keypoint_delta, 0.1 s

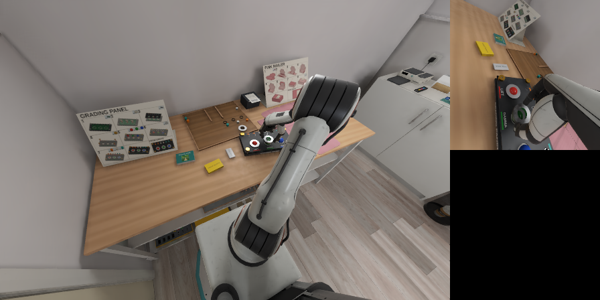R 261 652 617, -1 100 -1, -88 -1 47, 32, tips 21 30 176, 21 103 178, 9 63 94, -14 59 84, -31 58 76. Base. Camera 732, 0 78 63, 100 0 0

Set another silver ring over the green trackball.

R499514500488500507514500493t500505499i501495499m500500500r500500500l501500500 B500500500
